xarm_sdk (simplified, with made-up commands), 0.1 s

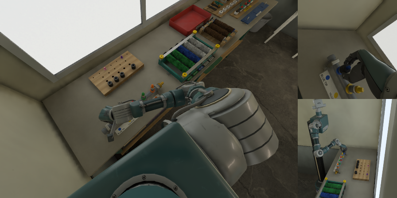R 348 50 107, 1 0 -100, 77 64 1, 26, tips 15 26 124, 24 66 126, 6 67 125, -10 40 65, -21 39 59. Base. Head -34 66. Camera 102 -36 753, 33 -23 -91, -57 -82 0
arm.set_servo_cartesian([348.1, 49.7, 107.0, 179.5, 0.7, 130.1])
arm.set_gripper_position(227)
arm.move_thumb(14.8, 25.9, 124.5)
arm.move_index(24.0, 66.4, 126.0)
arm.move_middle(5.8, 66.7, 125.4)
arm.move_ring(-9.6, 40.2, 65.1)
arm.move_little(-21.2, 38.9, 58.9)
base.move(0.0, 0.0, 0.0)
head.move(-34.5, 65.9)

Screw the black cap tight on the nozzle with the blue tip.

arm.set_servo_cartesian([347.8, 49.3, 107.0, 179.6, 0.7, 130.1])
arm.set_gripper_position(85)
arm.move_thumb(17.8, 51.9, 115.5)
arm.move_index(22.0, 51.4, 121.0)
arm.move_middle(5.8, 54.7, 120.4)
arm.move_ring(-9.4, 40.1, 62.4)
arm.move_little(-20.2, 38.7, 56.3)
base.move(0.0, -0.1, 0.0)
